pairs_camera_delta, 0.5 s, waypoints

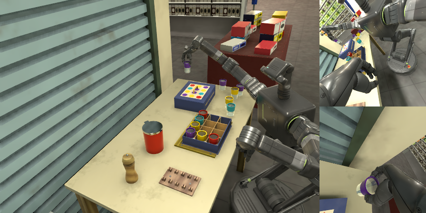R 226 -358 1960, 8 85 52, -60 -38 70, 50, tips 15 13 124, 24 77 126, 6 77 125, -10 41 57, -22 41 52. L 391 227 1062, 8 85 52, -30 52 -80, 10, tips 14 -35 124, 24 -59 125, 6 -59 125, -10 -40 66, -22 -39 60. Base. Camera 970, -8 -85 -52

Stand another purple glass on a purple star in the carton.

R: position x=+8 y=+66 z=-115 rotation rx=-1.2 ry=-11.5 rz=-7.4 grip=-15 thumb thumb_x=+1 thumb_y=+13 thumb_z=-1 index index_x=-1 index_y=-6 index_z=-1 middle middle_x=+0 middle_y=-6 middle_z=-1 ring ring_x=-1 ring_y=+2 ring_z=-2 little little_x=+0 little_y=+0 little_z=+0 | L: position x=+0 y=+0 z=+0 rotation rx=+0.1 ry=+0.0 rz=+0.0 grip=+1 thumb thumb_x=+0 thumb_y=+0 thumb_z=+0 index index_x=+0 index_y=+0 index_z=+0 ring ring_x=+0 ring_y=+0 ring_z=+0 little little_x=+0 little_y=+0 little_z=+0 | base forward=+0 left=+0 turn_left=+0.0
